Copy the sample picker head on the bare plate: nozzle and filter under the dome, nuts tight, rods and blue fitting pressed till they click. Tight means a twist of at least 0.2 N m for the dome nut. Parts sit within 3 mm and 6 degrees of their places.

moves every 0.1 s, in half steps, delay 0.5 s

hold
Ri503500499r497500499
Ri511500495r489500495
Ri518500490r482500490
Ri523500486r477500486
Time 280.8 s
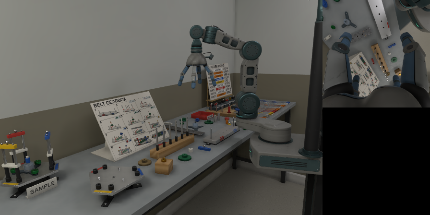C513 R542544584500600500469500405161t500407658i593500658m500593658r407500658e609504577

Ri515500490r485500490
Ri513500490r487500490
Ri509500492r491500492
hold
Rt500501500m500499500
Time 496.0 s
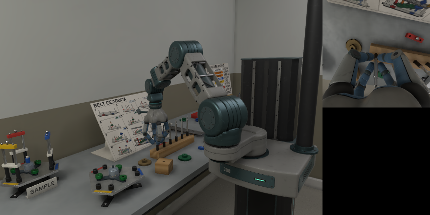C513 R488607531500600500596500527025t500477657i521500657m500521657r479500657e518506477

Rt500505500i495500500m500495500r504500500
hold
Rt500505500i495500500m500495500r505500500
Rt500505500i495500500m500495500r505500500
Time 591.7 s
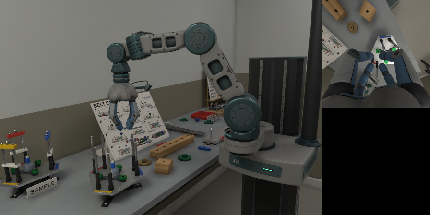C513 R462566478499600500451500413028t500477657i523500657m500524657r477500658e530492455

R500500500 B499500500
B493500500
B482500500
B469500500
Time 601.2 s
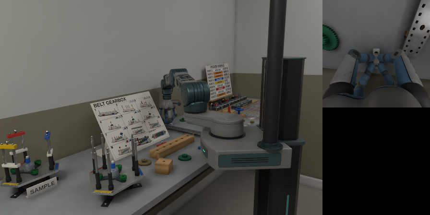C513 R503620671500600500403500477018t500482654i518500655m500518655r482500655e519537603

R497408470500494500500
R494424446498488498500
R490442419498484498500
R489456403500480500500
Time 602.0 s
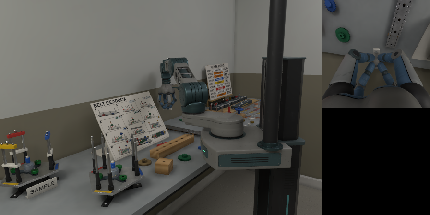C513 R502590660500600500405500470018t500482654i518500655m500518655r482500655e518517590

R487466391498480498500
R483468391498478498500
R477474392498478498500
R469482391500478498500
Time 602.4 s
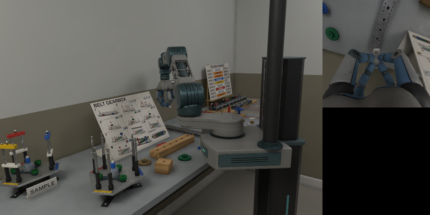C513 R499582638499600501411500455018t500482654i518500655m500518655r482500655e515504568

R463488392500478498500
R461490393498478498500
R459492393498478500500
R459492393498478500500
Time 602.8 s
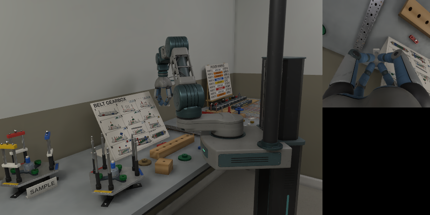C513 R496575615500600500419500442018t500482654i518500655m500518655r482500655e515494546

R459492393498478498500
R459492393498478498500
R459492393498480500500
R459492393500480500500
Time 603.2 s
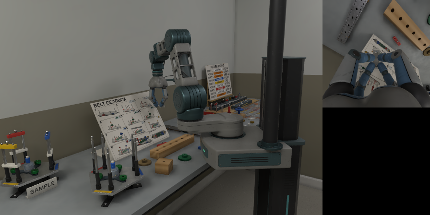C513 R488573592500600501429500429018t500482654i518500655m500518655r482500655e515489527

R460492395500478500500
R460492395498478500500
R462492395498478500500
R461492393498478500500
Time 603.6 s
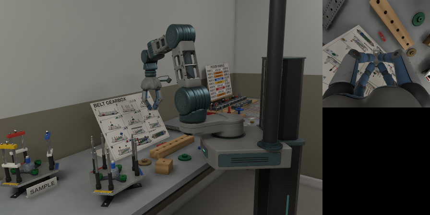C513 R479571569500600500441500419018t500482654i518500655m500518655r482500655e518486511

R459492393500478500500
R460492395500478500500e508504460
R458492395498478500500
R458492395498480500500
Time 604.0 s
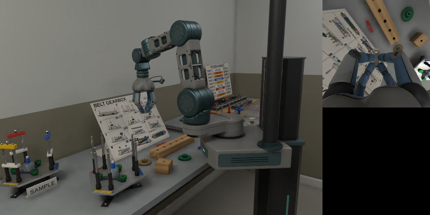C513 R471569546500600500455500411018t500482654i518500655m500518655r482500655e522485499

R452492398498480500500
R448492401498478500500
R444492399500478500500
R442494402500478500500
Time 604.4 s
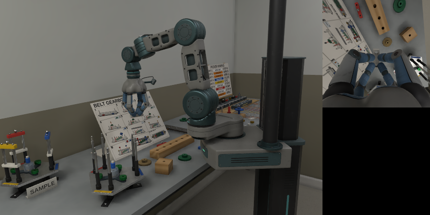C513 R463568523500600501470501405018t500482654i518500655m500518655r482500655e524485490

R442494402498478500500
R443494404498478502500
R445494407498480502500
R448494415498482500500
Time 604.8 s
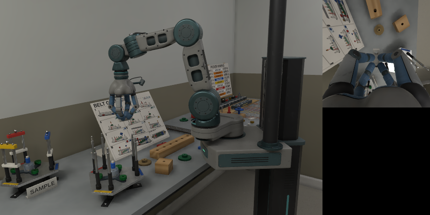C513 R452566502500600501485501401018t500482654i518500655m500518655r482500655e521486486

R460496437498486500500
R474498460498490502500
R489498481
R497498494
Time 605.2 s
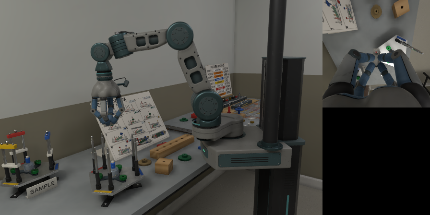C513 R440564481500600501501501400018t500482654i518500655m500518655r482500655e511490481

hold
hold
hold
hold
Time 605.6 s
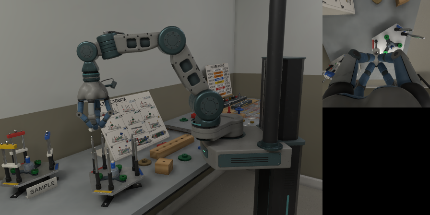C513 R434564471500600500508500400018t500482654i518500655m500518655r482500655e505492479

R498504502
R498508502
R498518500e497508492
R498526500
R500528500
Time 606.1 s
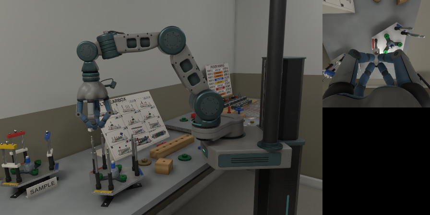C513 R434564471500600500508500400018t500482654i518500655m500518655r482500655e506492479

R500526502
R500524502
R500524500
R500522500
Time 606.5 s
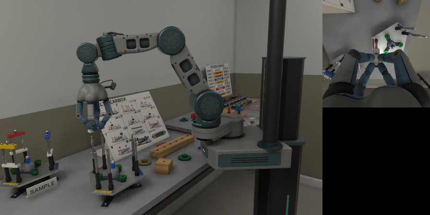C513 R434567471500600500508500400018t500482654i518500655m500518655r482500655e505493478

R500518500
R500514500
R500510500
hold
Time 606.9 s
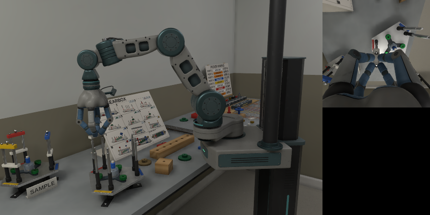C513 R434572471500600500508500400018t500482654i518500655m500518655r482500655e504494478

hold
hold
R500510500
R500522500
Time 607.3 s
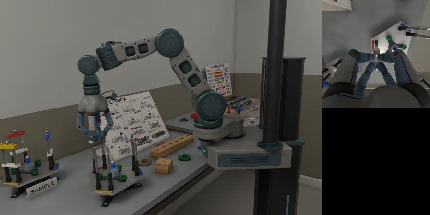C513 R433576471500600500508500400018t500482654i518500655m500518655r482500655e504494478

R500540500
R500552500
R500554500
R500546500
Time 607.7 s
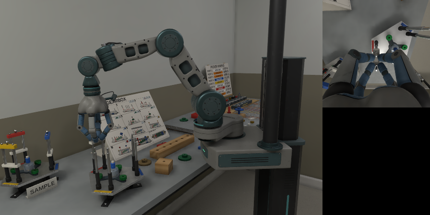C513 R434577471500600500508500400018t500482654i518500655m500518655r482500655e504495477

R500530500
R500516502
R500506502
hold
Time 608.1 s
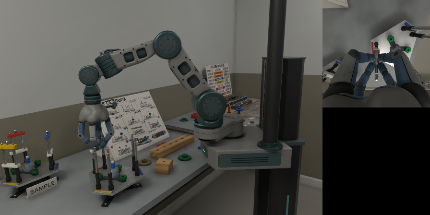C513 R433587471500600500508500400018t500482654i518500655m500518655r482500655e501496477

hold
R500500500t500520488i467500477m500465475r534500475
Rt500508495i483500490m500482489r518500489
R500498500t500493501i504500500m500504499r496500499
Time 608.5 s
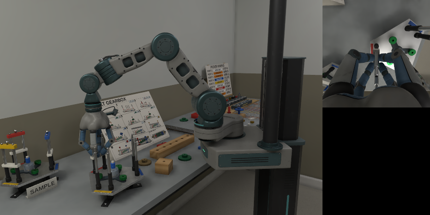C513 R433591471500600500508500400018t500482654i518500655m500518655r482500655e500497477

R500496500t500488503i512500503m500512502r487500502
R500488500t500486504i514500504m500514503r485500503
R500476502t500492503i511500503m500511503r489500503
R500448502t500498501i504500501m500504501r496500501
R500424502t500501500
R507414507500504498500
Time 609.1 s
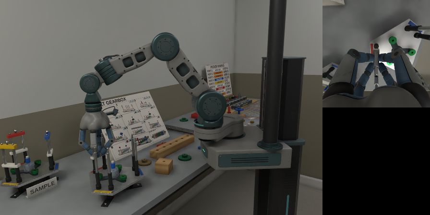C513 R434591471500600500508500400026t500476655i521500655m500521655r479500655e500497477

R517420518500510498500
R536444537500520500500
R555474558500530500500
R570496572500538498500e562480509
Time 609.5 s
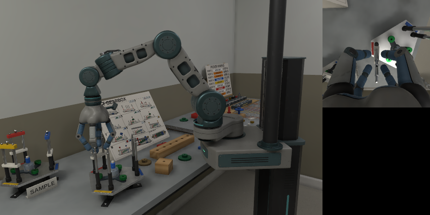C513 R434580471499600500508500400043t500469658i531500658m500531658r469500658e503495478

R575506580502542498500
R579510581502542498500
R580512583502542498500
R578512585500544498500
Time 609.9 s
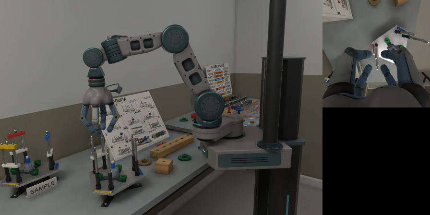C513 R441568478499600500494500400043t500469658i531500658m500531658r469500658e512490481

R580512583500544500500
R580512583502542498500
R577510581502542498500
R577510581502542498500
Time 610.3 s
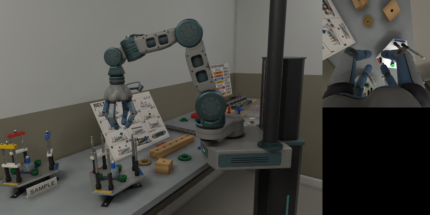C513 R457570495500600500464500407043t500469658i531500658m500531658r469500658e526486482

R580512583502544498500
R580512583502544498500
R578512583500542498500
R578510583500542498500
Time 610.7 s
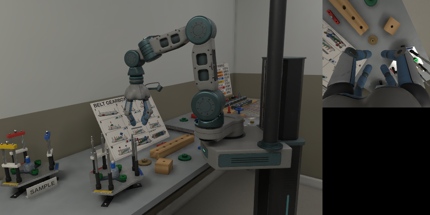C513 R473573513499600500437499423043t500469658i531500658m500531658r469500658e535484483

R578510583502544498500
R578512583502544498500
R580512583502542498500
R580510583502542500500
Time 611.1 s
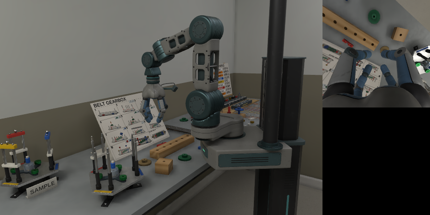C513 R490575530499600500416499446043t500469658i531500658m500531658r469500658e537484482

R580510583502544500500
R578510583500544498500
R578512583500542498500
R578512583502542498500
